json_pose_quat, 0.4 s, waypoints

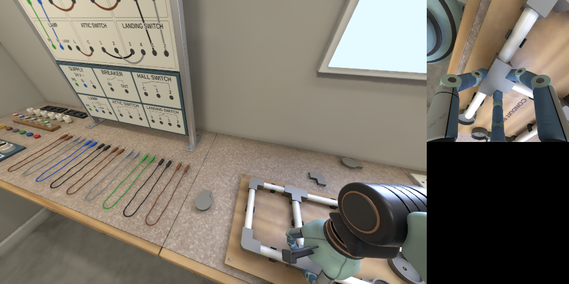R 200 16 46, -1 0 -100, 99 -16 -1, 34, tips 0 -27 147, 20 11 146, -21 12 146. Base. Camera 87 224 483, 75 12 -65, 16 -99 0
{"arm": {"position": [0.200, 0.016, 0.046], "rotation": [0.001, -0.761, -0.649, 0.003], "gripper": 0.034, "thumb": [0.000, -0.027, 0.147], "index": [0.020, 0.011, 0.146], "middle": [-0.021, 0.012, 0.146]}, "base": [0.000, 0.000, 0.000]}

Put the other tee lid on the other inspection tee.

{"arm": {"position": [0.199, 0.016, 0.041], "rotation": [0.000, -0.762, -0.648, 0.003], "gripper": 0.019, "thumb": [0.000, -0.015, 0.142], "index": [0.014, 0.004, 0.142], "middle": [-0.012, 0.001, 0.141]}}
